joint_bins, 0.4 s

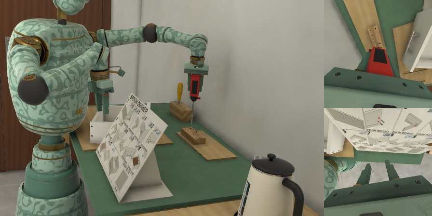R joints 75 51 -60 134 132 -132 -110, 369 -195 234, 9 4 -100, 83 -56 5, 41. L joints 112 26 -113 56 -102 102 -85, 617 252 260, 0 2 -100, -99 -17 0, 42. Torso joints 342. Base. Camera 983 -1380 644, -29 91 -28, 94 32 7

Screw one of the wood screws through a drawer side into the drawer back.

130 127 127 129 129 128 130 94 129 130 128 132 128 127 130 73 128 122 130 134
